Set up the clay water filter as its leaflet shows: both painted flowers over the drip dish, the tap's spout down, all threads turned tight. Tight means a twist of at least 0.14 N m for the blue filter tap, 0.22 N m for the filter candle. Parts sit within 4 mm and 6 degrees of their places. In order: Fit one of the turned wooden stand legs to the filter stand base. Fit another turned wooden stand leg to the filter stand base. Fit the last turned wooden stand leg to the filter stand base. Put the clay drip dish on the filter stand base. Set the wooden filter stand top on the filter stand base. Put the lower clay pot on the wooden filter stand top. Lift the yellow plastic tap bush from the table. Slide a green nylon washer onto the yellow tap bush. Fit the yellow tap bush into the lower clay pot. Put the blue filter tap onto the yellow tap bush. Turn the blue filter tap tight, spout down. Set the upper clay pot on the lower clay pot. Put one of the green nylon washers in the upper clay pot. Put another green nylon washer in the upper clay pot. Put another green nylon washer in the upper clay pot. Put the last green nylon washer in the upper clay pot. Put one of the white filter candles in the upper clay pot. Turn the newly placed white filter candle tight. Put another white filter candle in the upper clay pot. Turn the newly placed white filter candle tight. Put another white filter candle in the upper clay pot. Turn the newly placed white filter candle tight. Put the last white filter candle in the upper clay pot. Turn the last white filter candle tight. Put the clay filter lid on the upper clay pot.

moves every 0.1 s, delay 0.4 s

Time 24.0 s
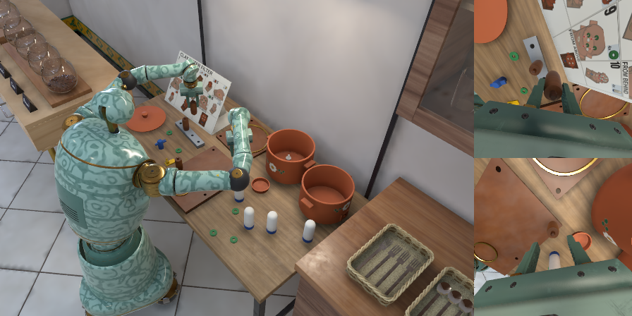C546 R497817572500600501599500517054e495779500 L439814655500600499599500517032e369763636

B500499500
B497495500
B493486500
B489476500
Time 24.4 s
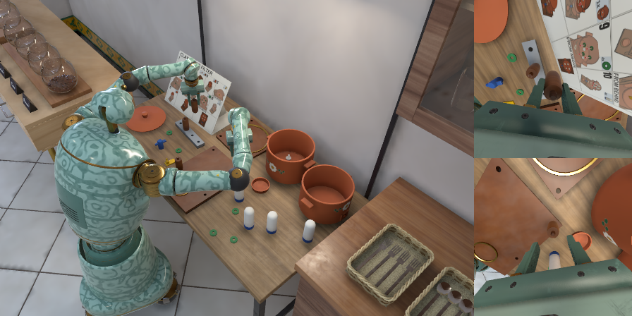C546 R497816572500600501599500517054e495779500 L439814657500600500598500519032e370764636

B485467499
B482460498
B480455499
B478453499
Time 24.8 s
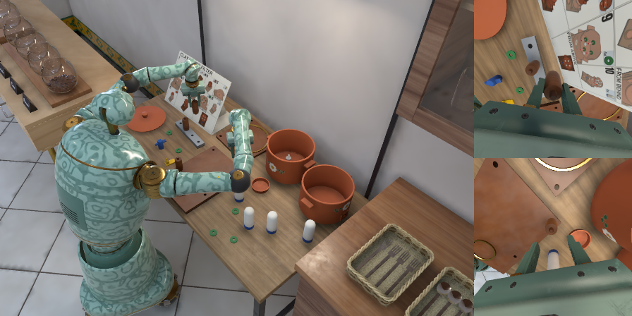C546 R499816566500600501599500517054e498779495 L442814651500600500598500519032e372764630

B478451498
B479453498
B480457499
B483465499
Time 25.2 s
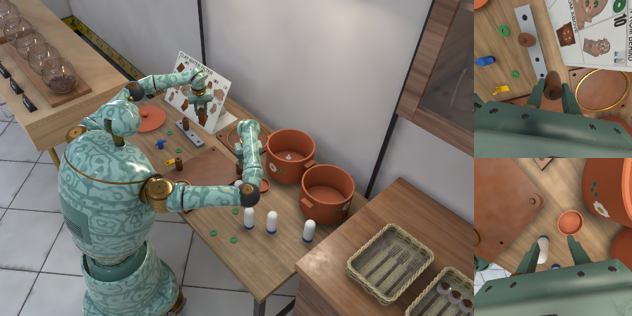C546 R509817548500600501599500517054e507779476 L452814633500600500598500519032e382764612

B488473499
B492482499
hold
hold
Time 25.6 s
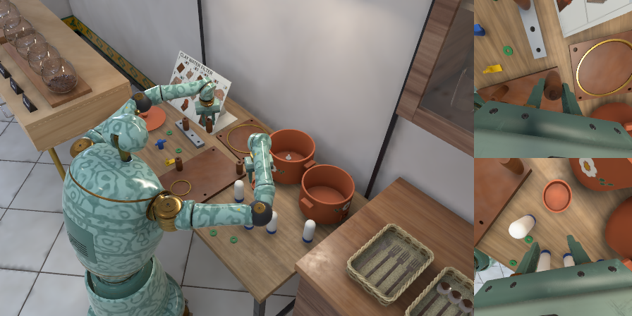C546 R518817529500600501599500516054e515779458 L461814615500600501598500518032e392764595

hold
hold
hold
hold
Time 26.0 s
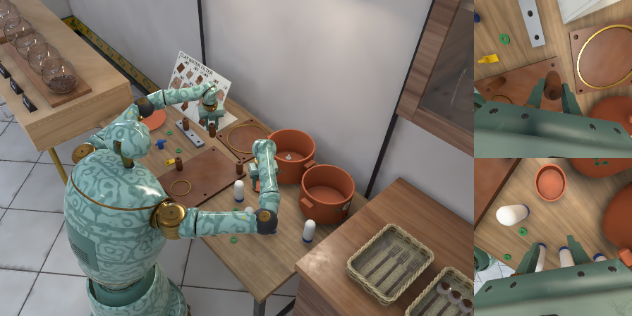C546 R520816524500600501599500516054e518779453 L464814610500600500598500518032e394764590

hold
L499509500
L499518500
L499522501
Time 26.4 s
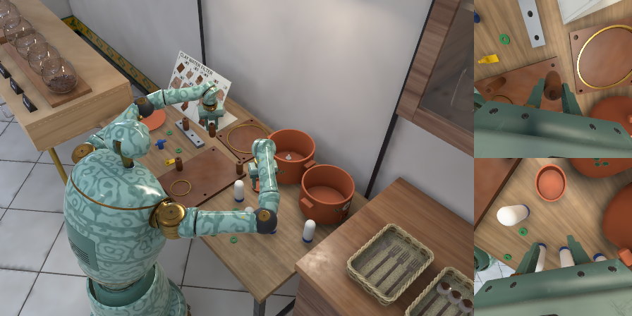C546 R520816525500600501599500516054e518779453 L464814610500600500598500518032e394764590

L499520500500499500500
L499512500
hold
hold
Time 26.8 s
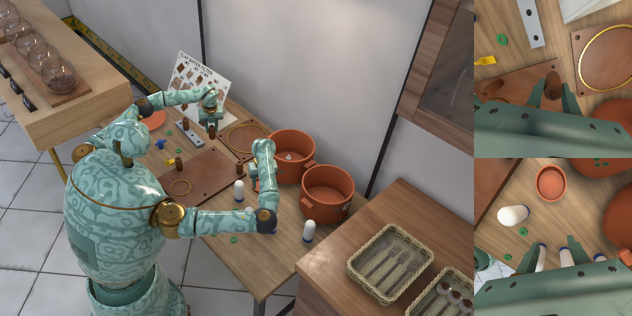C546 R520817525500600501599500516054e518779453 L463820611500600500598500518032e393767592

hold
hold
L500509499
L500519499
L500524499500500499500
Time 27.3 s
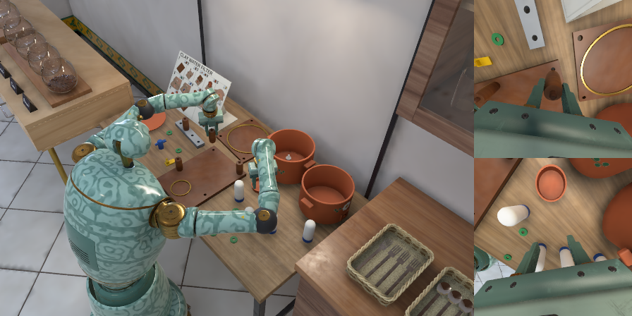C546 R520816525500600501599500516054e518779453 L463824611500600500598500519032e393769592

L500523500
L499519499
L499515499
L500511499
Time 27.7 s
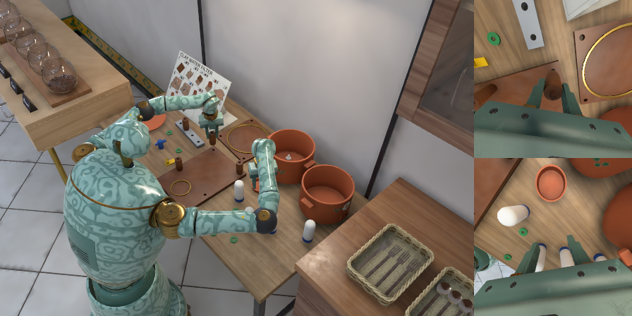C546 R520817525500600501599500516054e518779453 L464830611500600500598500519032e393773593

L500509500
L500504500
hold
hold
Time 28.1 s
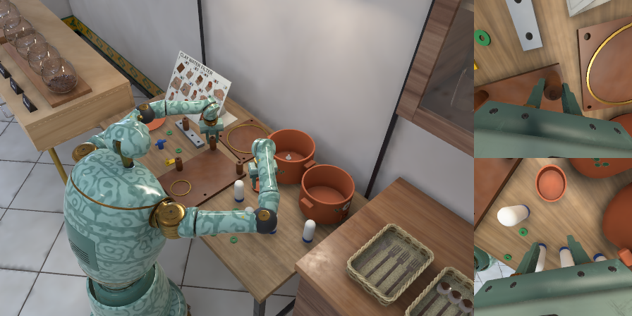C546 R520816525500600501599500516054e518779453 L463838611501600500598499519032e393777594

L499501499500501500522
hold
L500501500500500500500
L500499500
hold
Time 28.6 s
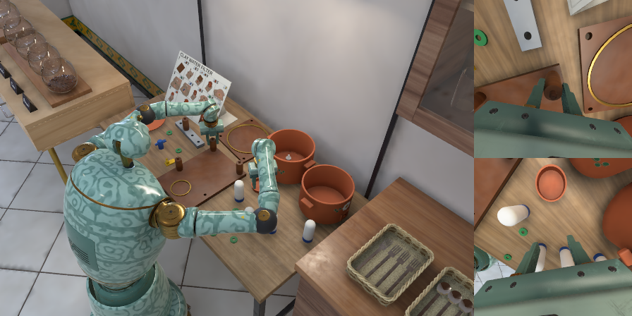C546 R520816525500600501599500516054e518779453 L463838611501600500598499519032e393777594

hold
hold
R500506508500486500540 L500486500
R500514518500470500540 L499472501
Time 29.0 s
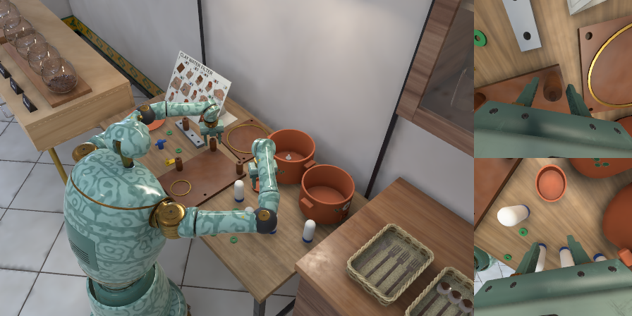C546 R520817525500600501599500516054e518779453 L463839610501600500598499519054e393778594

R500520526500458500540 L496464505500499500500
R500523530500453500518 L491464512500496500500
R500524531501450500500 L482469525500492500500
R500524532501449500500 L472477536500489501500
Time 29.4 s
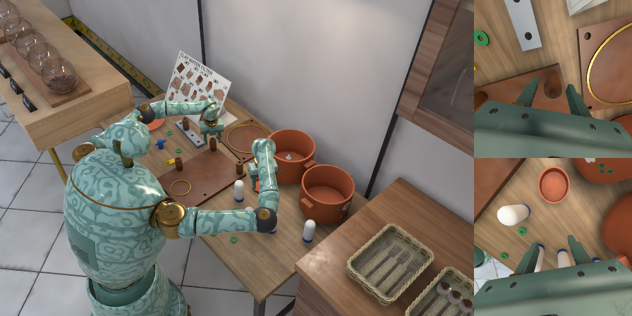C546 R520819528500600501593500536088e518779457 L464833611501600500598499519054e393774594

R500523531501450500500 L466484542500488501500
R500523530501452499500 L464489542500487500500
R500520526501459499500 L462493541501487500500
R499515520501467500500 L460497540500486501500
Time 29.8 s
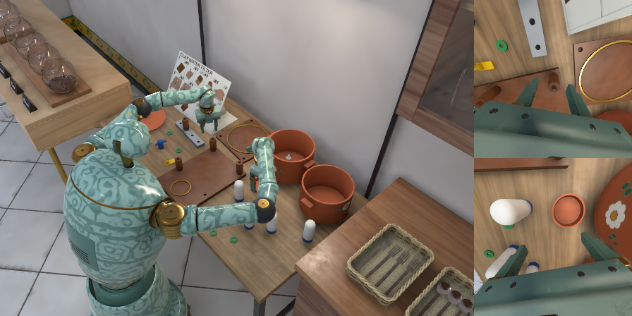C546 R520830541499600501547500588106e517781468 L456821620501600501596499529054e388767596

R500508511500481500500 L460502536500487501500
L462506531500488500500
L468511524500490500500
L477514517500493500500
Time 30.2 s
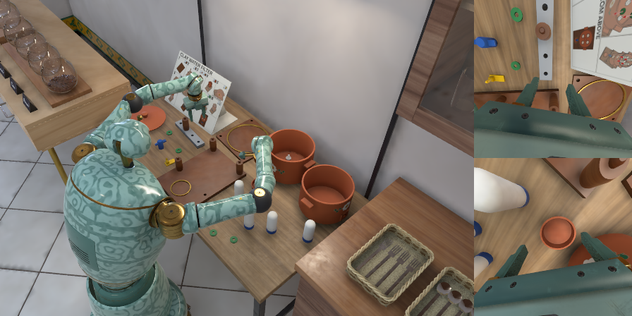C546 R520838552499600501488499599106e514782479 L440818638500600501588500547054e377766601

L488510509
L496503502500499500500
hold
hold
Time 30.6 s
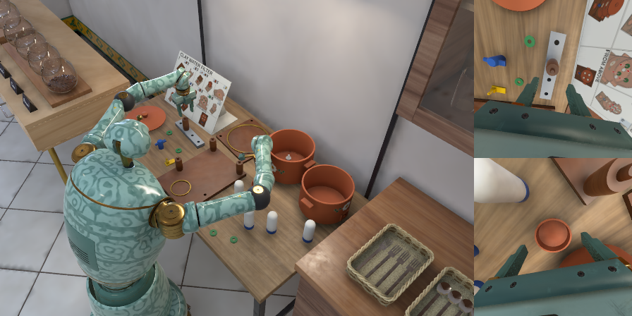C546 R520839553499600500482499598106e514782480 L427822649500600500581500559054e369769605

hold
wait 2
L500499499
hold
hold
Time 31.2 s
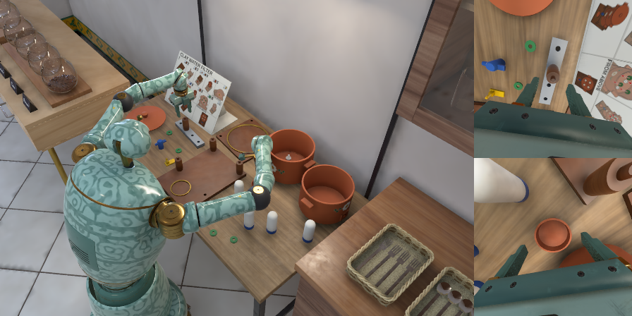C546 R520839553499600500483499598106e514782480 L426823649500600500580500560054e368769605

hold
R500511499 L500510499
R500523499501499499500 L500520500
R500527499 L500525500
R500523499 L500523500
R500513499 L499521499
L499520500
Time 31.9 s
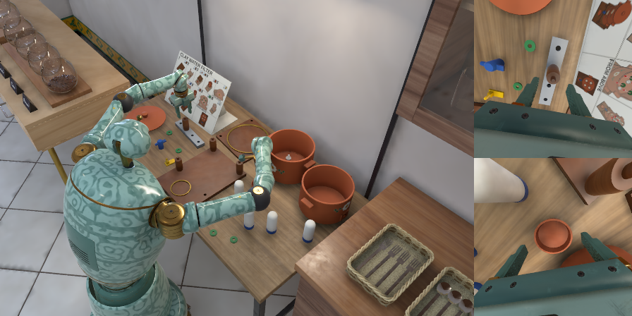C546 R520844553500600501482499598106e514785480 L426828649500600500580500560054e368772606

L499512500
hold
hold
hold
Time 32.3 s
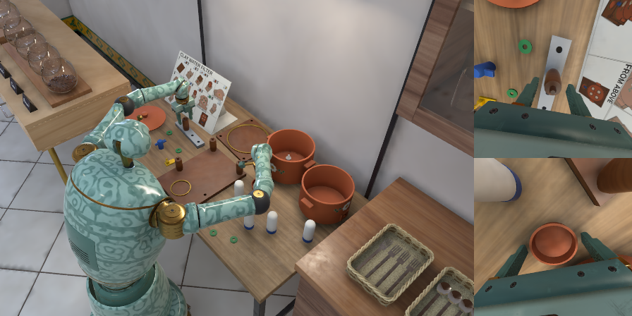C546 R521850553500600501482499598106e513788480 L426837649500600500580500560054e368777606

hold
R499499500500500500464 L500499499500500500467
hold
hold
hold
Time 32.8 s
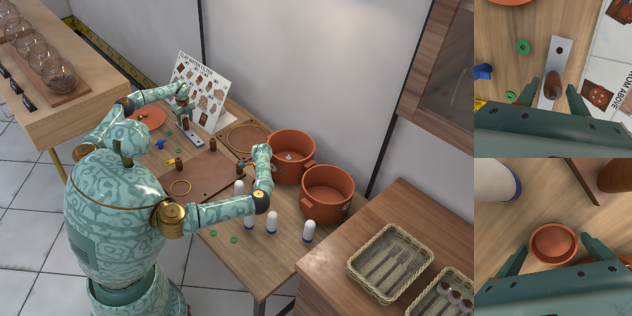C546 R521850553500600501482499598106e513788480 L426839649500600500580500560054e367777606

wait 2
R500485499 L500484500
R500471499 L500470497500501500500
R499465499e501485499 L504464482500506500500
R499470499 L508472465500512500500
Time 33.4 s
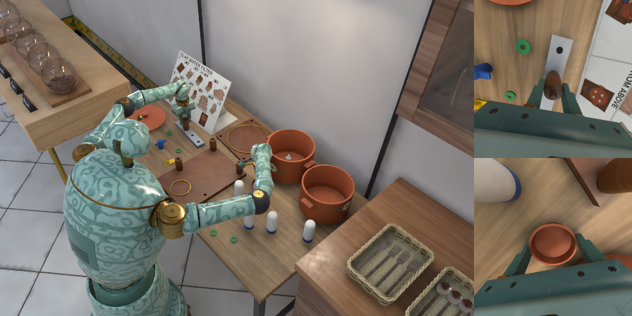C546 R520850553500600501482499598085e513788480 L426839649500600500580500560032e368777606

R500482500 L512483452500516500500
R500492500 L515493444500518500500
L516498441499518500500
L516498441499518500500
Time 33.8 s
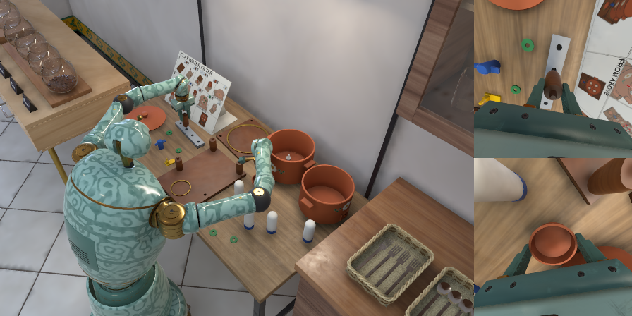C546 R520840553500600502482499598085e514783480 L427828645500600501583500555032e365770606

L515498441499519500500
L515498440500519500500
L515499440500519500500
L516499440499519500500
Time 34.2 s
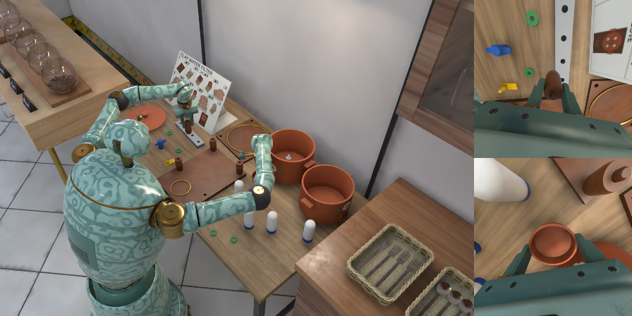C546 R520836553500600501482499598085e514782480 L434825622500600501595499532032e363767606

L516499440499519500500
L516498440499518500500
L516498440500518500500
L515499441500519500500
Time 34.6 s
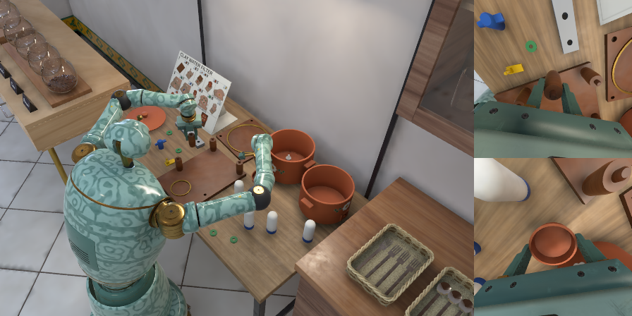C546 R520836553500600501482499598085e514782480 L441824598501600501600499505032e370766604

L515499441499519500500
L515498443499518499500
L514498445499517499500
L513498450500516500500
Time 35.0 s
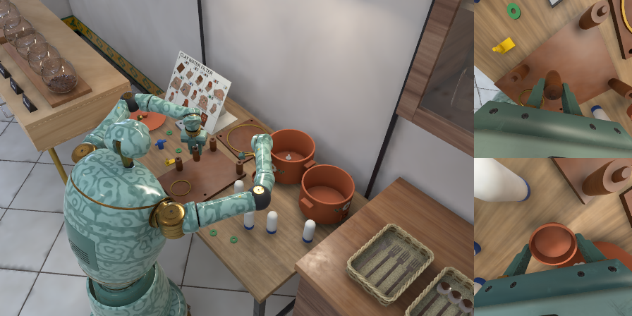C546 R520836553500600501482499598085e514782480 L449823573501600501598500478032e383765598

L511499459500513500500
L508499468500510500500
L504499483
L501499494
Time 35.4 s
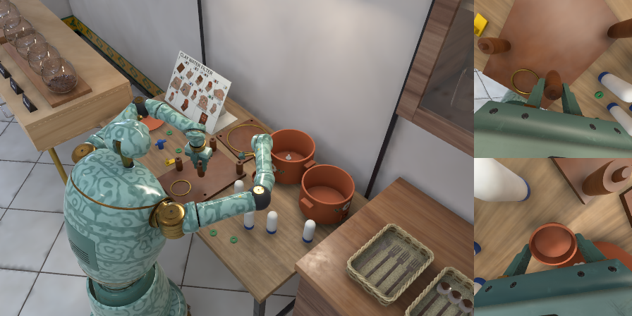C546 R520836553500600501482499598085e514782480 L455823549501600500589499454032e397764588

L500499499499500499500
L499499500
hold
L499501500
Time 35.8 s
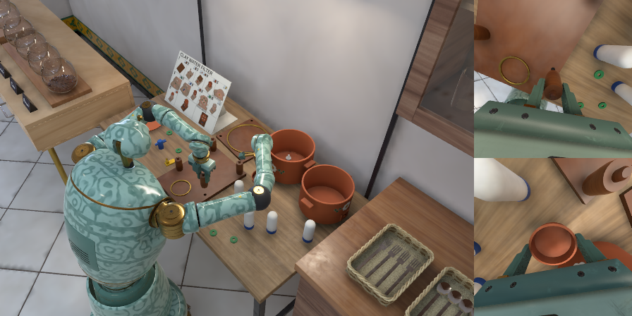C546 R520836553500600501482499598085e514782480 L459823538501600500583500444032e402764583

L499509500
L499519500
L498524500
L498523500
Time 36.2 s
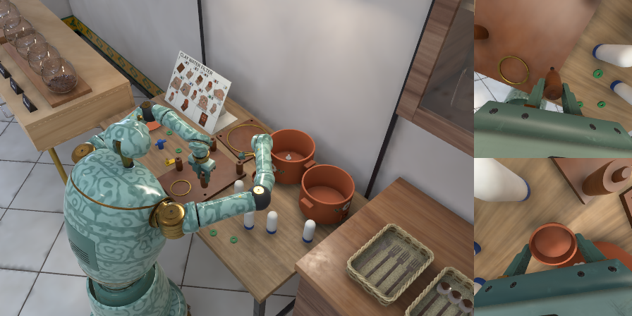C546 R520836553500600501482499598085e514782480 L459823538501600499583499444032e401764583

L499519500
L500516500
L500513500
L500509500
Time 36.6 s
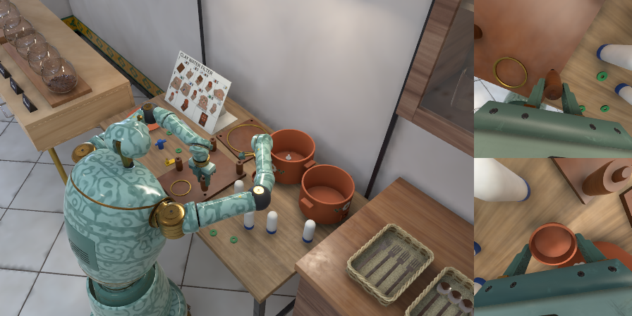C546 R520837553500600501482499598085e514782480 L458831538501600499583499444032e402770584

L500505500
hold
hold
L500501500500500500522
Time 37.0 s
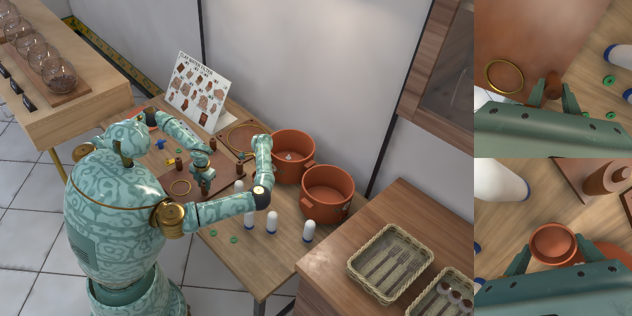C546 R520836553500600501482499598085e514782480 L458838538501600499583499444032e402774584

hold
hold
hold
L499499499
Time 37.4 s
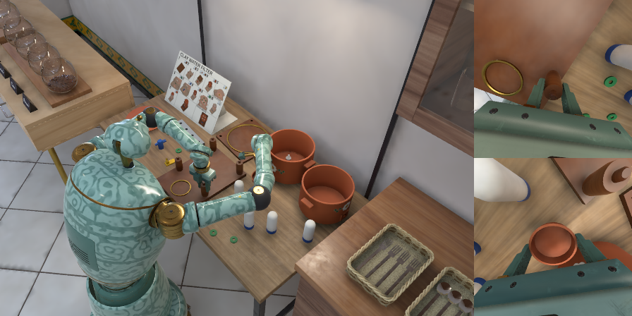C546 R520836553500600501482499598085e514782480 L458838538501600499583499444034e403774584

hold
hold
R494485502 L499484500
R487471506501500500500 L498468500
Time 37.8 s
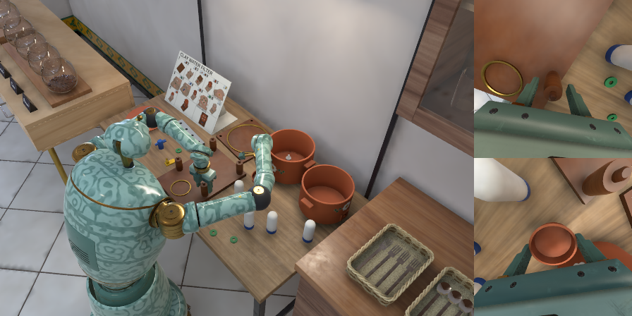C546 R520836553500600501482499598085e514782480 L458839538501600499583499444054e403774584

R473463511 L493458504
R461464515501500500500 L485458509
R453468516 L470469520
R448473515 L456482530
R445479512500500501500 L449491535
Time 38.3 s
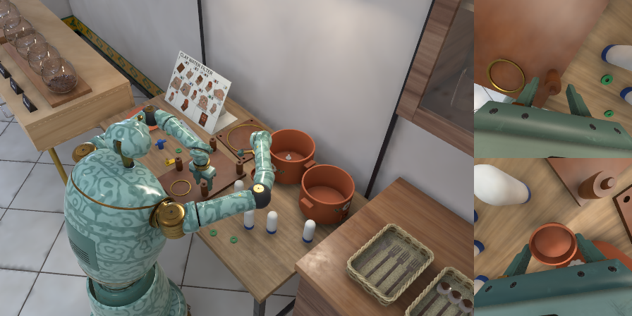C546 R517829555500600502482498598085e513777482 L458830538501600499583499444054e401767585

R443483510 L447493536
R441487505e489499521 L447493535
R440491501 L448493535
R440497497 L448493535
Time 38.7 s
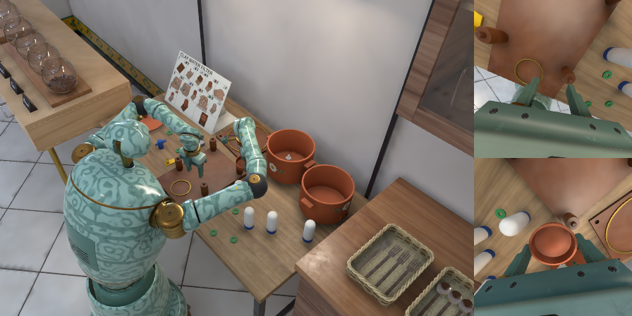C546 R496817561500600503482497598085e509771489 L444819548502600499583498444054e384761596

R440501494 L447493536
R441505490 L447493536
R444510485499500501500 L448493535
R446516481 L451494533
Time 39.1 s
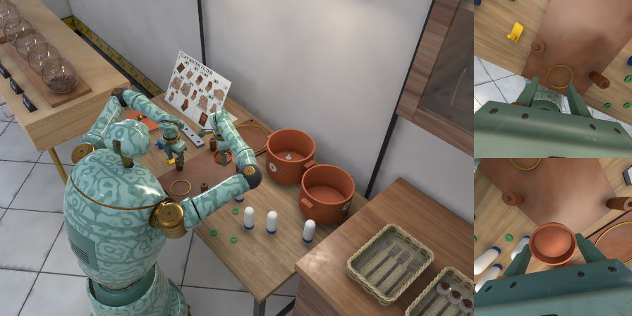C546 R472812562500600503482497598085e504770498 L422816563502600499583498444054e358760606

R450522479499500500500e485523520 L455494530501500501500
R457528478 L463495524
R465533480 L472496519
R477533485 L484498511
